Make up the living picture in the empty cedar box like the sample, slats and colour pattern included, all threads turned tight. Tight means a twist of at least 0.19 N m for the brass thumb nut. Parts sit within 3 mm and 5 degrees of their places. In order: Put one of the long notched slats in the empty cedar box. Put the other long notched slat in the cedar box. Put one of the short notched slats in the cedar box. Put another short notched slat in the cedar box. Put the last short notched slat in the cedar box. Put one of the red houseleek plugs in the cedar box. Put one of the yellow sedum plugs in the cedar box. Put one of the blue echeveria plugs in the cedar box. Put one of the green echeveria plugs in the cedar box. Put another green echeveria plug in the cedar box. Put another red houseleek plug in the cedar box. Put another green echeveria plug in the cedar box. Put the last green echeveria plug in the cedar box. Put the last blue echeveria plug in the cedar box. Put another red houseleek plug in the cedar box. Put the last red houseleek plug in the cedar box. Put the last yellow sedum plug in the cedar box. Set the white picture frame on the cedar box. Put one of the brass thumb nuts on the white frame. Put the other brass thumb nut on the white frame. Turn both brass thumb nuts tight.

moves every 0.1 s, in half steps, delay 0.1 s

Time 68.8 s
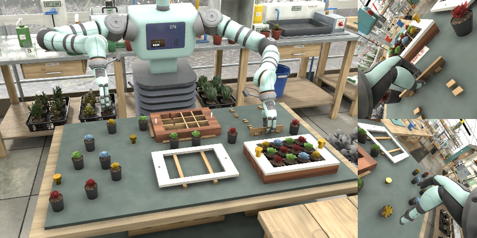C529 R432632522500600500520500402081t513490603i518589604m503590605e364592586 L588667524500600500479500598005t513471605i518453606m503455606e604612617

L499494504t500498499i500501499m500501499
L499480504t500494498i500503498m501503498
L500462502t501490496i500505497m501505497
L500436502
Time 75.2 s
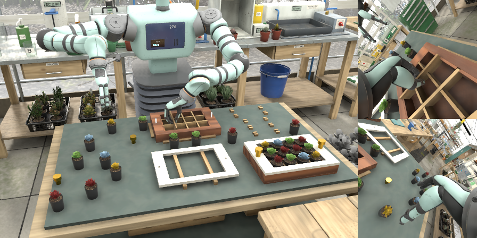C529 R432632522500600500520500402081t513490603i518589604m503590605e364592586 L494663535497600498599503512000t513469604i517455605m504456605e567622590

L502510502
L502508502
L502504502
hold
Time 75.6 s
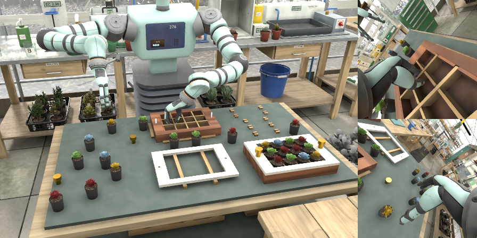C529 R432632522500600500520500402081t513490603i518589604m503590605e364592586 L494666535497600498599503512000t513469604i517455605m504456605e566623591

L502498502
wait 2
L502500502t500495499i500503499m500502499
Lt501500500i500501500m500501500
Lt500501500i500499500m500499500
Lt500501500i500498500m500498500
Lt500502500i500497500m500497500
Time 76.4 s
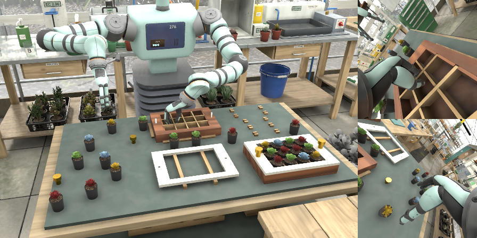C529 R432632522500600500520500402081t513490603i518589604m503590605e364592586 L494666534497600498599503512003t513470605i517454606m504455606e566623591

Lt500503500i500497500m500497500
L502494502t500508500i500491500m500490500
L502490502t500513500i500486500m500485500
L501474504t500517500i500483500m500482500
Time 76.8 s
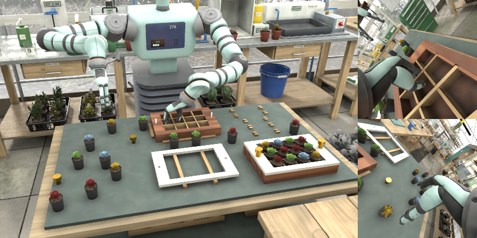C529 R432632522500600500520500402081t513490603i518589604m503590605e364592586 L494666534497600498599503512011t513474605i517450605m504451606e566623591

L502454502t500519500i500482500m500482500
L502432502i500486500m500486500
L508418502500498500500t500507500
L541424498500486500500
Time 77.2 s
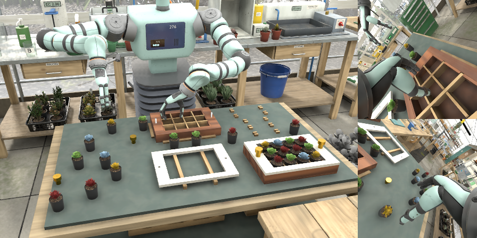C529 R432632522500600500520500402081t513490603i518589604m503590605e364592586 L494655535498600498599503512055t513495605i517427606m504428606e568619589

L576440495500474500500
L606468493500466500500
L622492492500462500500
L626502491502460500500
